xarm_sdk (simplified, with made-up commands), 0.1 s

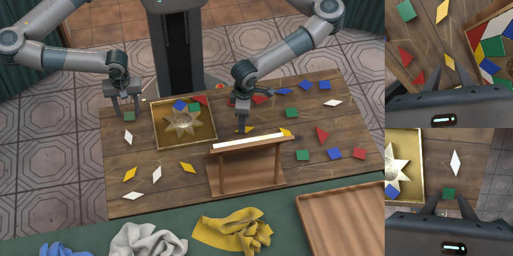R 443 -250 37, 0 0 -100, -8 -100 0, 57. L 586 140 42, 0 0 -100, 95 -32 0, 47. Base. Camera 1609 -151 1471, -59 7 -81, 18 98 -5
right.set_servo_cartesian([442.9, -250.0, 36.7, 179.8, 0.2, -4.6])
right.set_gripper_position(377)
left.set_servo_cartesian([586.5, 140.4, 42.5, -179.9, 0.2, 71.2])
left.set_gripper_position(313)
base.move(0.0, 0.0, 0.0)

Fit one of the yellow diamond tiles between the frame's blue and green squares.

right.set_servo_cartesian([443.0, -250.2, 37.1, 179.8, 0.1, -4.6])
left.set_servo_cartesian([594.4, 149.3, 35.9, -180.1, -0.1, 70.4])
base.move(0.1, 0.1, 0.0)
